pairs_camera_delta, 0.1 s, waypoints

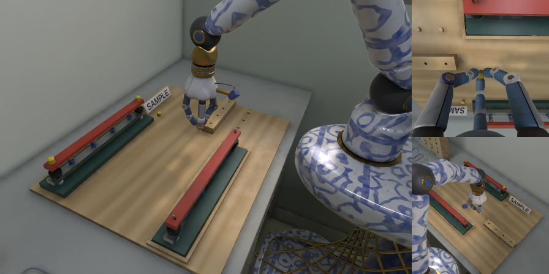R -19 -43 833, -7 79 61, -82 30 -49, 10, tips 0 -12 146, 12 7 146, -12 7 146. Base. Camera 564, 6 -79 -61

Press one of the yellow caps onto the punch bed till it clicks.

position x=+76 y=-10 z=-45 rotation rx=-0.6 ry=-0.5 rz=-0.1 grip=-10 thumb thumb_x=+0 thumb_y=+6 thumb_z=-3 index index_x=-7 index_y=-4 index_z=-4 middle middle_x=+6 middle_y=-3 middle_z=-3 | base forward=+0 left=+0 turn_left=+0.0
